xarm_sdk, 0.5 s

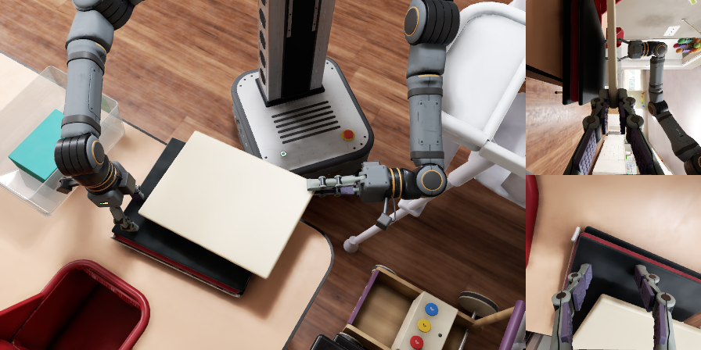R 418 -563 58, 6 16 -98, -94 35 0, 61. L 506 -190 99, -29 -96 -6, -2 -5 100, 11. Camera 902 -433 994, -45 15 -88, 31 95 0
right.set_servo_cartesian([418.2, -562.8, 58.1, -179.8, 10.0, -110.2])
right.set_gripper_position(486)
left.set_servo_cartesian([506.0, -189.9, 99.4, 93.2, -0.1, -16.6])
left.set_gripper_position(87)

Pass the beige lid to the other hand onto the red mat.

right.set_servo_cartesian([419.9, -554.9, 54.3, -179.9, 10.4, -110.1])
right.set_gripper_position(482)
left.set_servo_cartesian([508.2, -183.0, 53.5, 104.9, 0.1, -16.5])
left.set_gripper_position(0)
